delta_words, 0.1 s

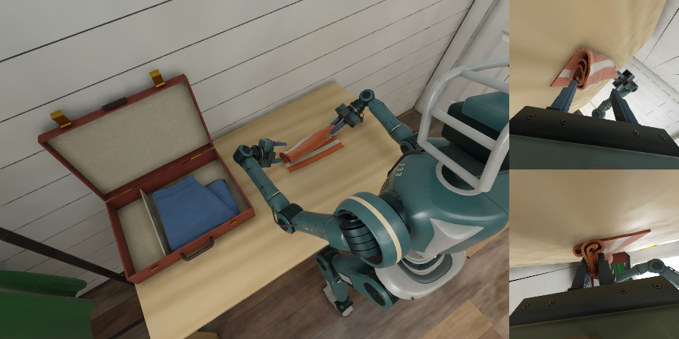R 272 972 827, -76 50 -41, 48 0 -88, 15. L 34 923 678, 74 53 41, 21 -76 61, 61. Base. Camera 1006, -8 84 54, 100 9 0

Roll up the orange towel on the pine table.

R right 1 down 2 tipaway 0 close 5 L right 7 away 3 tipnear 15 ccw 11 tipright 9 open 3 B500500500
